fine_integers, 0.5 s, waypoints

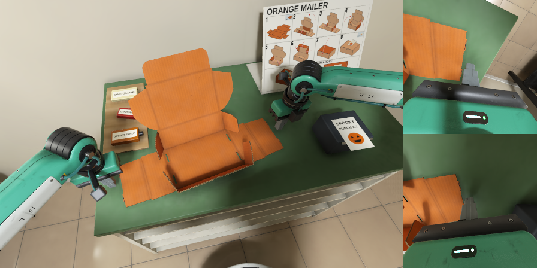R 602 -281 27, 0 4 -100, -1 -100 -4, 0. L 607 286 28, 0 -3 -100, 0 100 -3, 0. Base. Camera 300 123 612, 52 -20 -83, -37 -93 -1
60230,-28137,2686,-31051,176,-73,0,60692,28584,2814,-14,31392,-461,0,0,0,0

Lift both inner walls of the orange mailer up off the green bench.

60167,-27510,854,-31048,181,-77,20,60369,27801,1010,-79,31396,-479,0,0,29,0
